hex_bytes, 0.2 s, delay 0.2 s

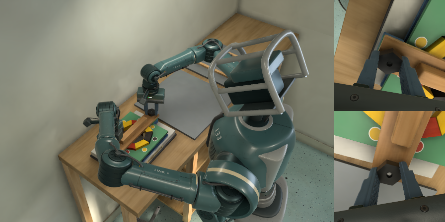R -64 1027 1045, -1 100 0, -100 -1 9, 31. L -206 1029 840, 0 100 -1, 41 1 91, 31. Base. Camera 1139, 0 70 71, 100 0 0

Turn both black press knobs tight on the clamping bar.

8058028017FD803D89FE9800800800804808D8AFFF800800800
